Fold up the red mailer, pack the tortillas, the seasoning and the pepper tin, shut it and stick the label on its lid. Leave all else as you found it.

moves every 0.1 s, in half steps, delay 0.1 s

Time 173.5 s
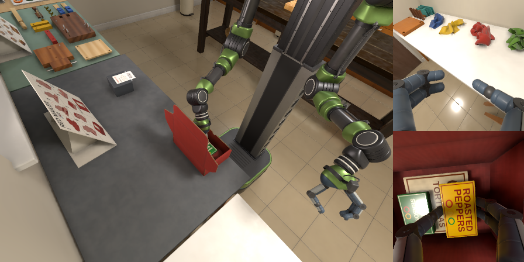C554 R517707389486598489436500577055t500465645i512538647m488538646e560628477 L616650287493562422405520525045t500532630i512469631m488470631e642630410

Rt500497500i500504500m500504500
Rt500494500i500504500m500504500
Ri500501500m500501500
hold
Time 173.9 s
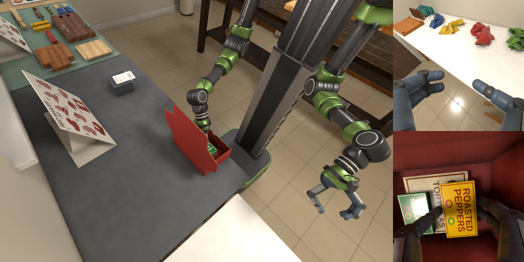C554 R517708389486598489436500577064t500461645i512541647m488542646e560628477 L616650287493562422405520525045t500532630i512469631m488470631e642630410

hold
Rm500499501
hold
R500496502
R500480502
R500460502
R502440502
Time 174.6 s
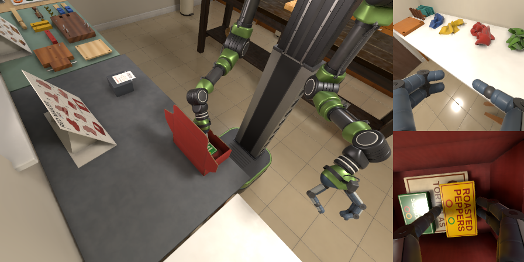C554 R517707389486598489436500577065t500459645i512541647m488541647e560628477 L616650287493562422405520525045t500532630i512469631m488470631e642630410

R502428502
R500420502
R500422502
R500446502
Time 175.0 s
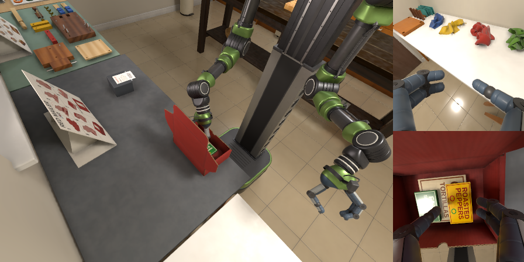C554 R517695389486598489436500577065t500459645i512541647m488541647e562628479 L616650287493562422405520525045t500532630i512469631m488470631e642630410

hold
hold
R500498502
hold
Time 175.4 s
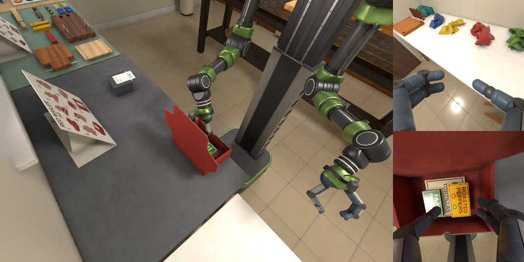C554 R517688388486598489436500577065t500459645i512541647m488541647e562628480 L616650287493562422405520525045t500532630i512469631m488470631e642630410

hold
Lt500506506i500495506m500495506
Lt500520514i500482514m500481514
Lt500534515i500467515m500467515
Lt500533510i500465509m500464509
Lt500520504
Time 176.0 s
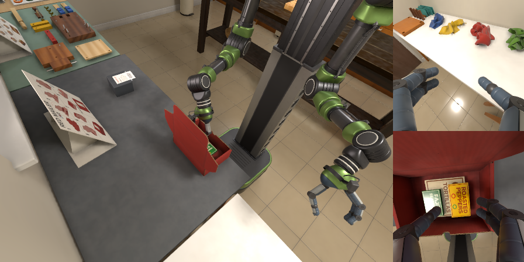C554 R517688389486598489436500577065t500459645i512541647m488541647e562628480 L616650287493562422405520525084t500551643i512451644m488451644e642630410

Lt500510500i500489500m500489500
Lt500505499
Li500499500
R500496504500500498500t500496501i500504500m500504500 L498496504502500502500t500497499i500504500m500505500
R499484512495504492500t500490501i500509500m500509500 L487482509513502507500t500489500i500512500m500512500
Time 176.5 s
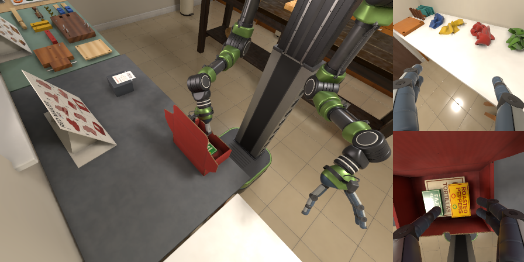C554 R517688389486598489436500577065t500459645i512541647m488541647e562628480 L616650287493562422405520525126t500574646i512426647m488426647e642630410

R496470523490508485500 L472466517525504511500t500489500i500511500m500511500
R495460531486512479500t500494500 L457462527535506512500t500489499i500511499m500511499
R492454535486512477500 L445468534538506514500t500490499i500510499m500511499
R488452535486512477500 L436478541540506516500t500489500i500511500m500511500
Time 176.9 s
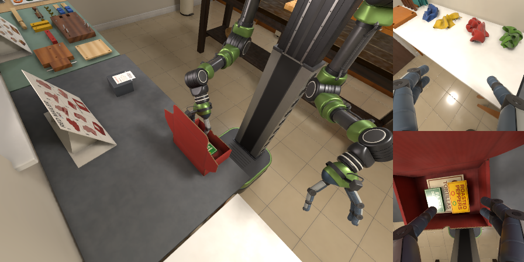C554 R517684391493599484439508579082t500450646i512549647m488549647e563629483 L611646289488571431405512529106t500562646i512439647m488439647e642630405

R484450536488512477500 L430482543540506516500i500506501m500505501
R479446534488514477500 L426486544540506516500t500497500i500503500m500503500
R477442533486514477500 L426490544538506516500t500493500i500505500m500506500
R473440531486514479500 L424492544538506516500t500484500i500512500m500513500
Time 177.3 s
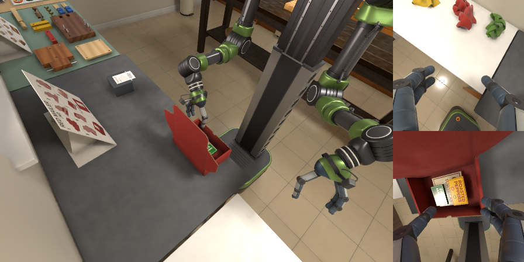C554 R514675397506597476448523582084t500449646i512550647m488549647e563629486 L599643297478584451406495533087t500552646i512448647m488448647e641629397

R471438529486514479500 L422496546538506516500t500496500i500503500m500503500
R467434528488514479500 L421496549540506516500t500505500i500497500m500496500
R464434526488514477500 L421498549540506516500
R460434522488514477500 L419498549538506516500
